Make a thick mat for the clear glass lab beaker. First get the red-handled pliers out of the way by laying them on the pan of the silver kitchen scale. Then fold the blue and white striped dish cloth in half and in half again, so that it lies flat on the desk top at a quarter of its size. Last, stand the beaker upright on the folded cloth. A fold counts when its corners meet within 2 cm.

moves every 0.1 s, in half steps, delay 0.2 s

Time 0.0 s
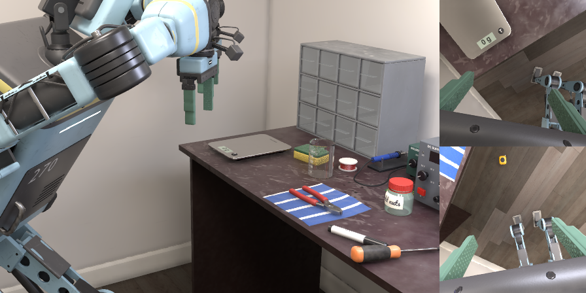C519 R487586541500600500472500404110e456545473 L490592639501600500472500404110e424542679

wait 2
L503502499498500499500
L507506499494500499500
L512512499490498497500e505524513
L516516499486498497500e506536519
L520522496483498498500e511542519
L526526493479498497500e514548520
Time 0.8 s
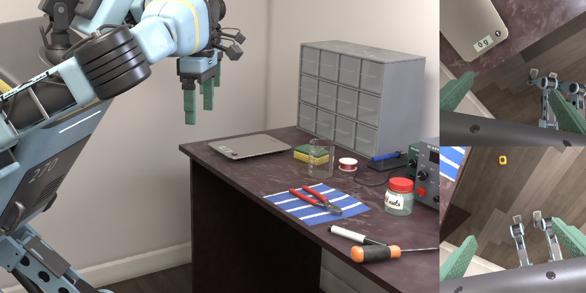C519 R487586541500600500472500404110e456545473 L493595639502600493473494404110e425546681

L531530486478498496500e521558521
L537532480475500497500e525564521
L540536473473502496500e532568516
L546538465471504495500e539572512
L550540453473504496500e548574506
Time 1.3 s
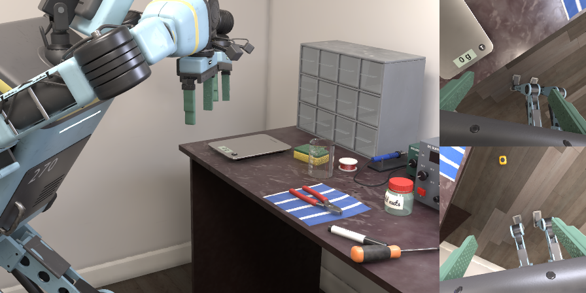C519 R487586541500600500472500404110e456545473 L501603635505596471473474407110e431562686

L553538441472506498500e558576500
L555538429472508498500e567570491
L555534416475512497500
L553530406479514497500
L551524396482514496500e583550463
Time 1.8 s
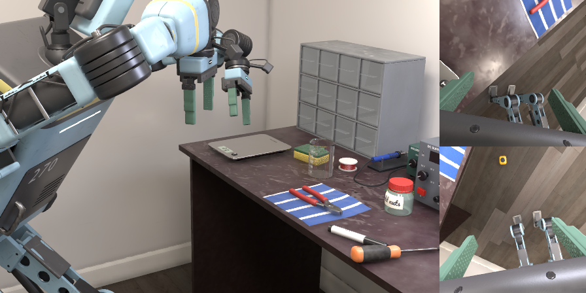C519 R487586541500600500472500404110e456545473 L515613618505585448465453419110e448581685

L547520387483516494500e583532454
L542512383488518492500e581518448
L535510379493520492500e584512439
L530502381495520491500e578498436
L525500385499520488500e574490431
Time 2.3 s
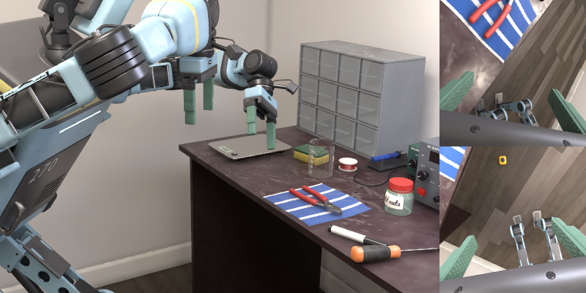C519 R487586541500600500472500404110e456545473 L527618588499578437451445433110e471590671

L525500403508522484500e569482427
L536500435522524477500e559472429
L549500473536526471500e552462430
L557492497544526470500e544458433
L556484508545524471500e535456437
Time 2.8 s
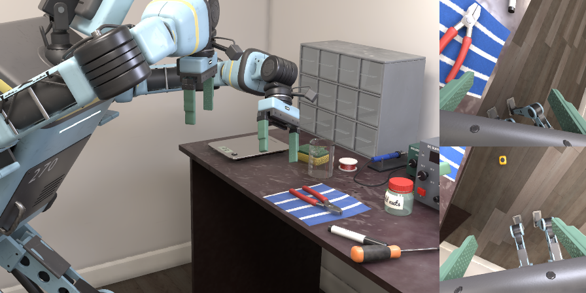C519 R487586541500600500472500404110e456545473 L537618567500586450429465439110e488584652

L551476509542520474500e525456445
L546470511538516476500e521456448
L539470512534512481500e514460458
L530474512528508485500
L522472509521506488500
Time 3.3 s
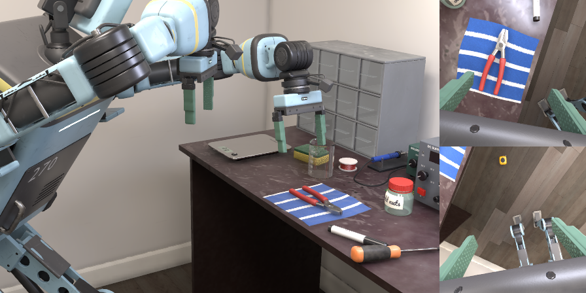C519 R487586541500600500472500404110e456546473 L550612569514598484415504448110e495573638

L514482507515504492500
L508490502509502495500
hold
L500500500
hold
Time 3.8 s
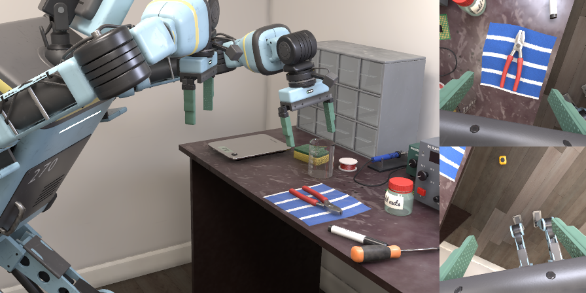C519 R487586541500600500472500404110e456545473 L553607570520598495414515452110e496569633

hold
R508514497501494494495 L502518501500500504493
R517528497502488487486 L506540501502500510480
R525542494503482481500 L511564501505500513500
R530550493503476477491 L511576501505500516487
R532554493502474474500 L510580503505500518500
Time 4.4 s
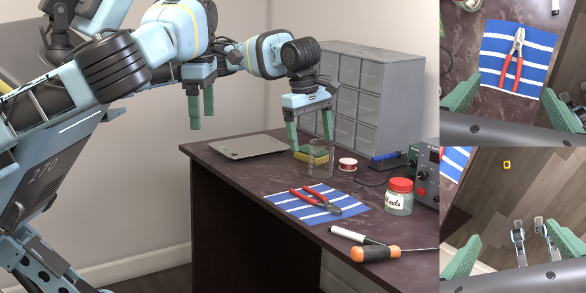C519 R490591541508600501480503402096e456548470 L554615571514599496413511452090e497573631

R531554495502474472491 L510576503505500518495e511530468
R531554495504476473500 L508560502503500513500e509520473
R530552493503476475491 L504540500503500508500
R529552494503474475500 L503518499
R529554496503474475491 L499510502501500503500
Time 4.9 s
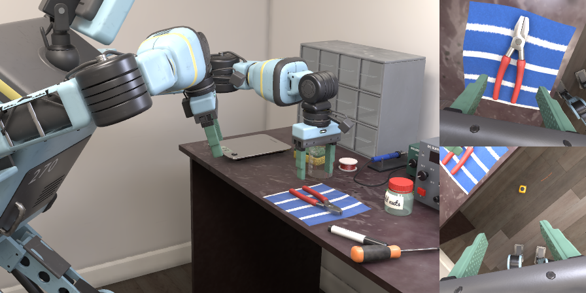C519 R499606539531595509504507400069e457555462 L557632571501600500412501452072e500580624

R530552497504476473500 L500500500
R531552495502476472491
R529552494503474475500
R529552496503474475491e497538470
R529552496504476473500e495538473 Le500498500
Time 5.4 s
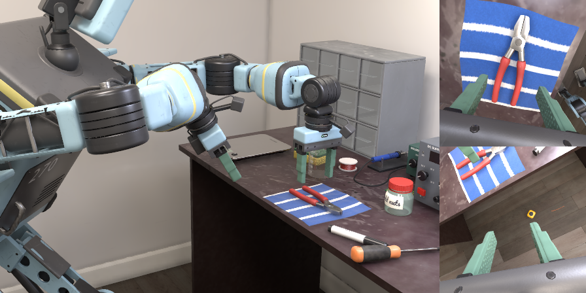C519 R507620538549584521530506405051e458566454 L557633571500600500412500452072e500580623

R526548497503476475496
R522540495502480479500
R517530497501486485500
R509514500
R502504501501498498500
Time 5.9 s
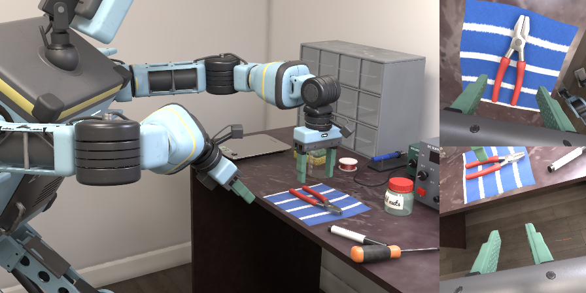C519 R514632537560573533548500412038e456576448 L557633571500600500412500452072e500580623

hold
hold
L507528495500500500497
L512554490500498500500
L510568489
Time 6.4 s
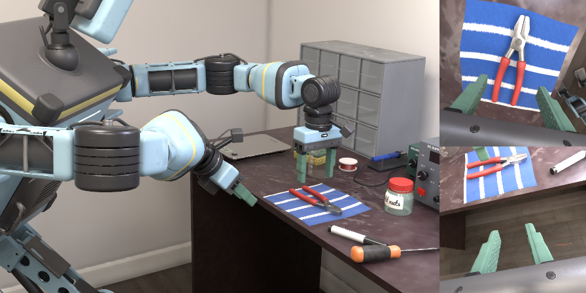C519 R514632537561572534549500413038e456576448 L557635571500600500412500452069e500581622

R501500498 L507562495
L502548496
R500500500 L500530500
L500516500
hold
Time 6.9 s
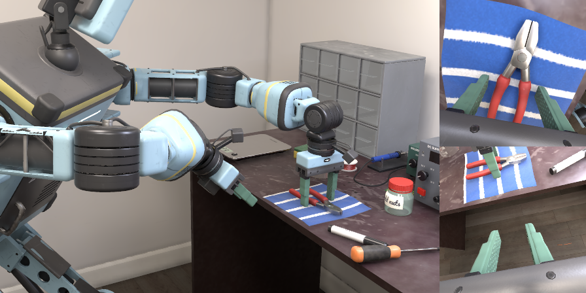C519 R514632537561572534549500413038e456576447 L559648569500600500413500451069e501588619

hold
L499504502
L499498502
L499496502
hold
hold
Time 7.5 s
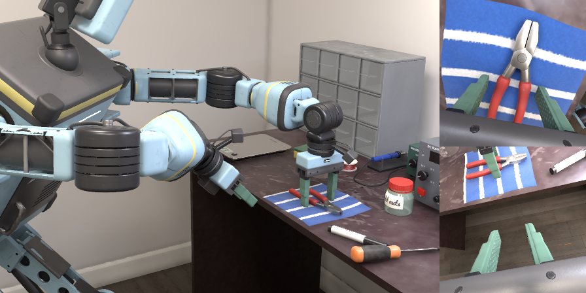C519 R514632537561572534549500413038e456576448 L559648569500600500413500451069e501588619

L500498500500500500466
hold
hold
L500500500
L500498500
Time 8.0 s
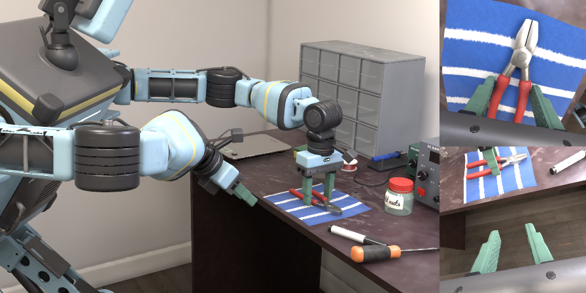C519 R514632537561572534549500413038e456576448 L559648570500600500413500451050e501588620

L500484500
L500468500
L500448500
L500438500e498466504
L500446500e500468500
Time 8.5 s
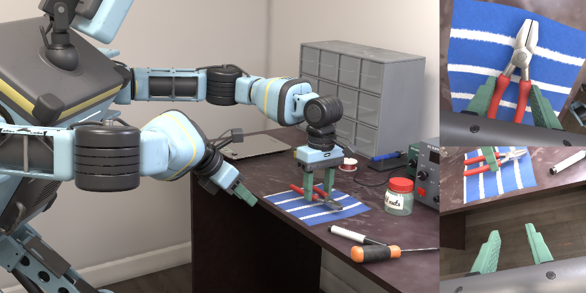C519 R514632537561572534549500413038e456576448 L559642570500600500413500451049e501585620

L500464500
L501480498
hold
hold
hold
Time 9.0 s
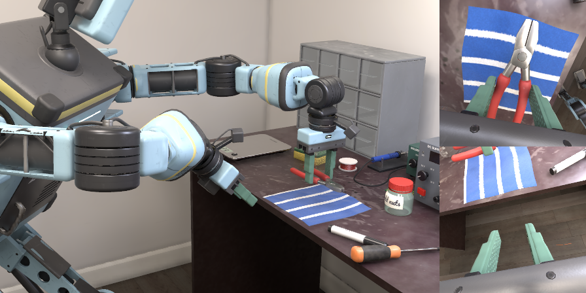C519 R514632537561572534549500413038e456576447 L559633569500600500413500451049e501581620

L484500523500496500500
L465500548500490500500
L451498572500484500500
L442496585500482500500
L442498592499482502500e454494607
L444498595499480502500
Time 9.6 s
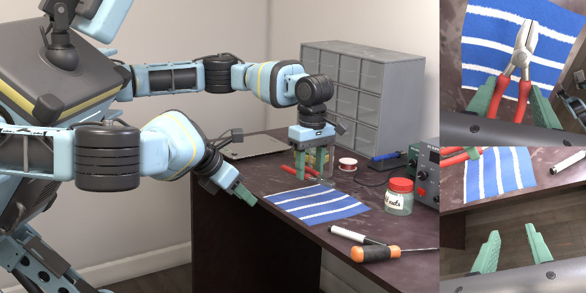C519 R514632537561572534549500413038e456576447 L551633580500600500417501444049e496581638

L447498599500478500500
L451500601502478501500
L454498602501476503500
L459498602501476503500
L461498603500476500500
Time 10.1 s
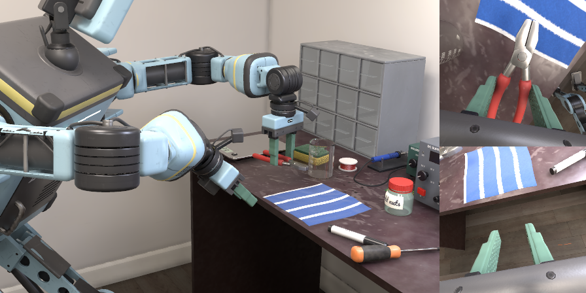C519 R514632537561572534549500413038e456576448 L537633606501600500429500429049e481581662

L463498602500474500500
L467498604500474500500
L472498607502474501500
L477498607502476501500
L483498607500478500500
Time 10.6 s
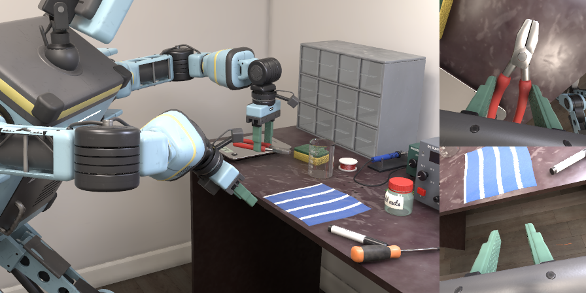C519 R514632537561572534549500413038e456576447 L527633634501600500448500415049e462583678

L489498608500480500500
L497500606500480500500
L502512601502480501500
L502524586502484501500
L501536552500490500500
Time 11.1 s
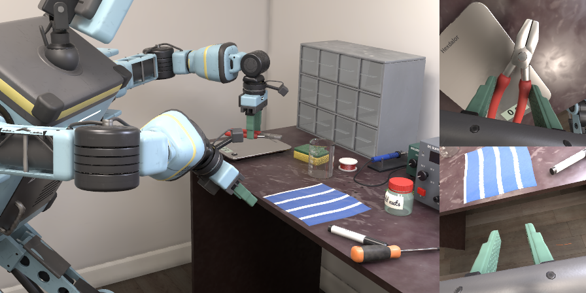C519 R514632537561572534549500413038e456576447 L524633663500600499466500406049e449583684

L500542518
L499538502
L501526498
L501512498
hold
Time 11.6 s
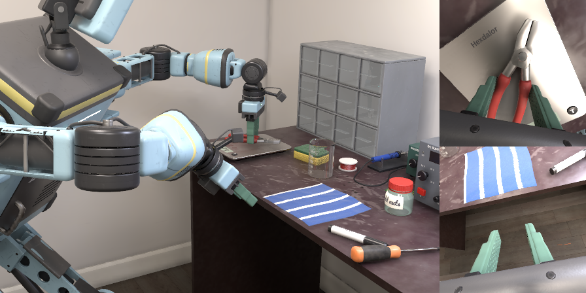C519 R514632537561572534549500413038e456576448 L524643672500600500472500404049e448584685

hold
L500502500500500500517
hold
hold
hold
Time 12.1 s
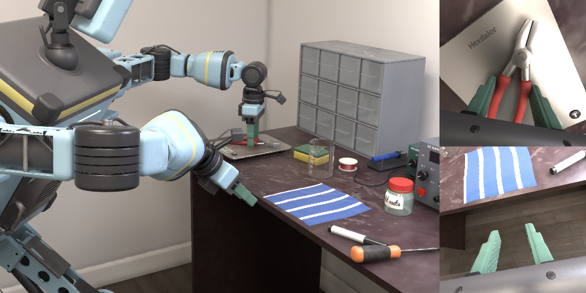C519 R514632537561572534549500413038e456576448 L524644672500600500472500404049e448584685

hold
L501502498
hold
hold
L500484500
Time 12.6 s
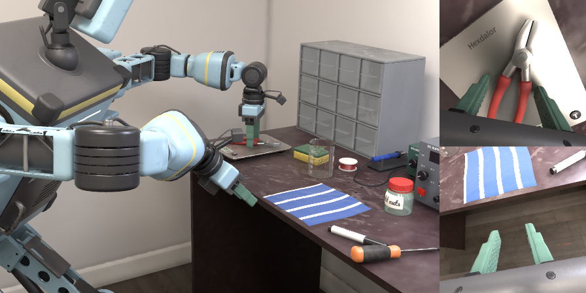C519 R514632537561572534549500413038e456576448 L524644672500600500472500404066e448584685

L500458500
L501438485501496498500
L504432455501490498500
L509448427500486496500
L514476404501482494500
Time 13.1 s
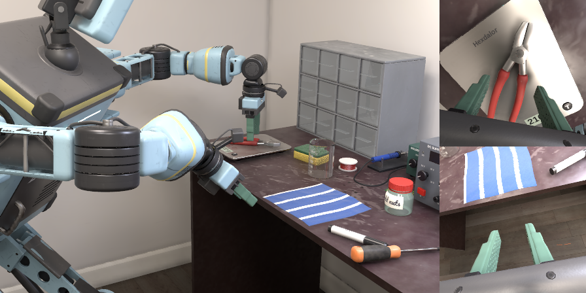C519 R514632537561572534549500413038e456576447 L524635670501600500474500403066e449583684

L520500396502478492500
L530508390501478494500
L537508393499476493491
L544506397500474491500e567502459
L549506399501472489492e570498452
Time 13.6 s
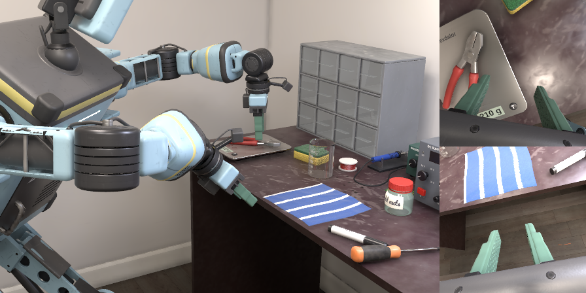C519 R514632537561572534549500413038e456576448 L530631643506600502492502400065e461584678

L552504403501472489500
L554506404500474491493
L556506405500476491500
L560506405500476491495
L563506408502476492500
